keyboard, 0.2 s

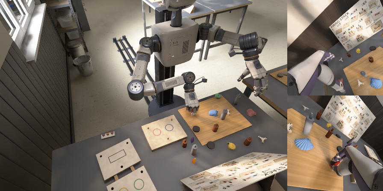R 245 842 662, 1 100 -6, 14 -6 -99, 0, tips 15 39 124, 24 52 126, 6 55 125, -10 43 56, -22 42 51. L 482 609 623, 0 100 0, -35 0 94, 96, tips 15 12 123, 21 -106 124, 4 -106 125, -13 -107 122, -28 -104 102. Base. Camera 878, -6 71 70, 100 8 0

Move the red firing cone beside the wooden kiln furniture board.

R> thumb -1 -9 3 index 1 4 1 middle 0 4 2
